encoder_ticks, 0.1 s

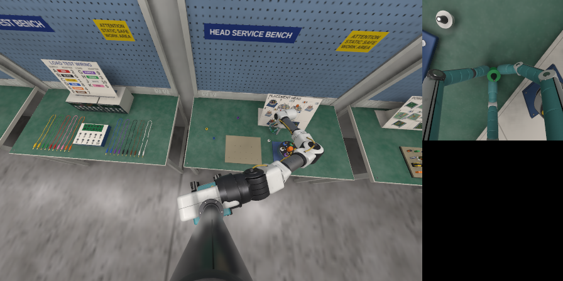R joints 26 75 -50 73 83 -64 16, 399 -704 14, 0 0 -100, 93 -38 0, 13, tips 0 -12 200, 12 8 200, -11 7 200. Torso joints 481. Base. Camera 29 -28 1180, 35 -9 -93, -26 -96 -1
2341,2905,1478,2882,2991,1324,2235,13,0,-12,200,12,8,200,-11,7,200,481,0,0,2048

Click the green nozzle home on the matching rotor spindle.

2341,2904,1478,2881,2991,1324,2235,0,0,-3,196,2,1,195,-1,0,195,481,0,0,2048
